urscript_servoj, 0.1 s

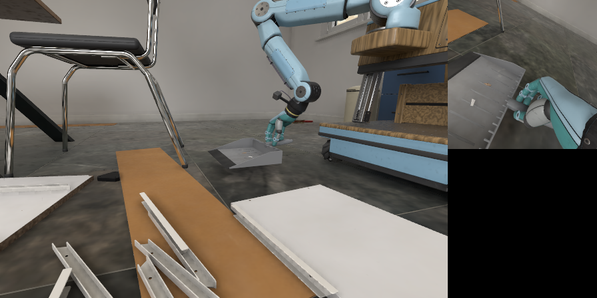R joints 51 81 17 138 27 -81 24, 599 -281 96, 25 1 -97, 4 -100 0, 16, tips 14 32 125, 23 63 124, 5 63 117, -10 32 96, -21 39 94. Torso joints 111. Camera 1074 550 262, -30 -93 -21, -95 30 0
servoj([0.8919, 1.4137, 0.3013, 2.4038, 0.4682, -1.4059, 0.4170])
rq_move(212)
set_thumb([0.014, 0.032, 0.125])
set_index([0.023, 0.063, 0.124])
set_middle([0.005, 0.063, 0.117])
set_ring([-0.010, 0.032, 0.096])
set_little([-0.021, 0.039, 0.094])
set_torso([0.111])

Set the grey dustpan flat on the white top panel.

servoj([0.8993, 1.4129, 0.2992, 2.4171, 0.4421, -1.4272, 0.4365])
rq_move(251)
set_thumb([0.018, 0.059, 0.115])
set_index([0.022, 0.052, 0.120])
set_middle([0.005, 0.053, 0.112])
set_ring([-0.010, 0.037, 0.101])
set_little([-0.019, 0.039, 0.094])
